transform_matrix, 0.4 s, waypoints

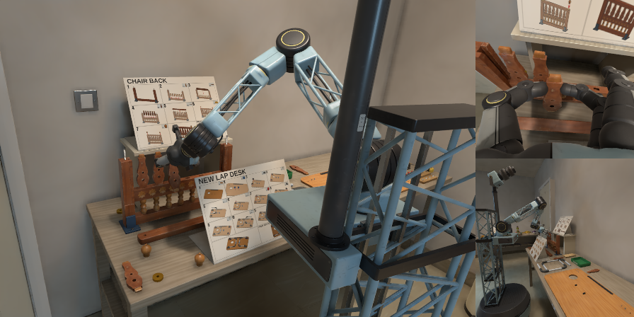R 617 406 1009, 82 15 -55, 23 -97 7, 20, tips 0 -24 157, 30 95 176, 0 19 159, -30 94 176. Base. Camera -519 640 1469, 85 -38 -35, -39 -92 6
matrix: 0.528 0.226 0.819 0.617 0.180 -0.972 0.153 0.406 0.830 0.066 -0.553 1.009; gripper: 0.020; thumb: 0.000 -0.024 0.157; index: 0.030 0.095 0.176; middle: 0.000 0.019 0.159; ring: -0.030 0.094 0.176
base: 0.000 0.000 0.000

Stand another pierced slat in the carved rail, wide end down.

matrix: 0.298 0.204 0.933 0.662 0.064 -0.979 0.193 0.384 0.952 0.002 -0.305 1.050; gripper: 0.005; thumb: 0.000 -0.009 0.149; middle: 0.000 -0.005 0.145; ring: -0.030 0.094 0.177
